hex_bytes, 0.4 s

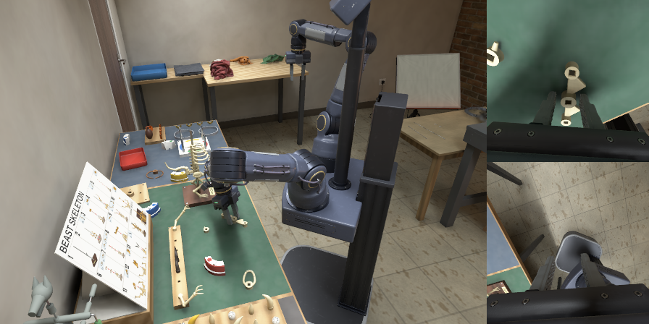R 238 454 1539, 0 100 1, 100 0 1, 40. L -77 831 972, 22 96 -14, 54 0 84, 36. Base. Camera 849, -2 51 86, 100 5 0

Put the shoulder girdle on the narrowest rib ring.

800800800800800800A218018088127FE809801FF3800800800
